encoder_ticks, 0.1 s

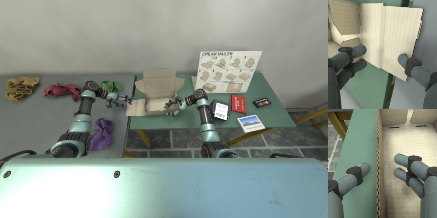R joints 15 -3 78 51 -95 0, 484 -25 60, -6 80 -59, 100 8 0, 34, tips 0 -26 146, 12 25 147, -12 25 147. L joints 23 22 67 62 -94 -92, 537 259 58, 5 -67 -74, -6 74 -67, 45, tips 0 32 145, 12 -31 147, -12 -31 146. Torso joints 766. Base. Head 0 60. Camera 120 1 711, 50 0 -87, 0 -100 0
2216,2010,2937,2625,970,2048,34,0,-26,146,12,25,147,-12,25,147,2307,2300,2814,2757,978,1003,45,0,32,145,12,-31,147,-12,-31,146,766,0,0,2048,2048,2731

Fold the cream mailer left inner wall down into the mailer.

2215,2011,2938,2625,970,2048,26,0,-21,146,12,18,147,-12,19,147,2307,2300,2813,2757,978,1003,46,0,32,145,12,-31,147,-12,-31,146,766,0,0,2048,2048,2730
